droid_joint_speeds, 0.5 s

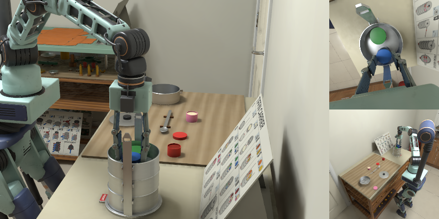R joints 51 49 22 62 -17 73 -123, 506 -405 1020, -1 1 -100, 100 2 -1, 50. Torso joints 387. Base. Camera 748 -1457 1552, -14 92 -36, 99 16 2

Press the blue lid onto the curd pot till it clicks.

[0.00, 0.05, -0.01, 0.05, -0.01, -0.10, 0.01, 0.71, 0.000, 0.000, 0.000, 0.000]
